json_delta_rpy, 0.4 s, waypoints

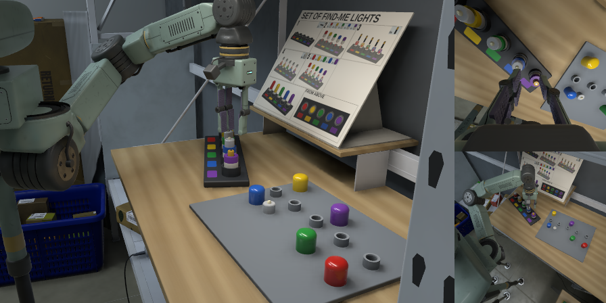R 626 64 121, 0 0 -100, 60 -80 0, 35. Base. Camera 426 -828 376, 19 92 -33, 98 -20 -1

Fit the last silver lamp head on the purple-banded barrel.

{"arm": {"position": {"x": 10.2, "y": -100.5, "z": -3.0}, "rotation": {"roll": 0.0, "pitch": 0.0, "yaw": 25.3}}}
